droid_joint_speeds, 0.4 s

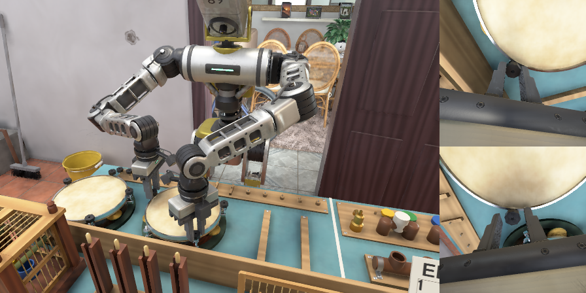R joints 50 36 -60 108 -119 103 150, 403 -144 877, 0 0 -100, 100 1 0, 36. L joints 89 7 -111 60 -80 72 107, 533 37 880, 0 0 -100, -82 57 0, 22. Torso joints 431. Base. Camera 998 214 1398, -85 -21 -48, -25 97 0

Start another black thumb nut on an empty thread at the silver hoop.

[0.03, 0.00, 0.02, 0.02, 0.04, 0.04, 0.01, 0.67, -0.03, 0.00, 0.04, -0.01, -0.04, 0.02, -0.78, 1.00, 0.000, 0.000, 0.000, 0.000]
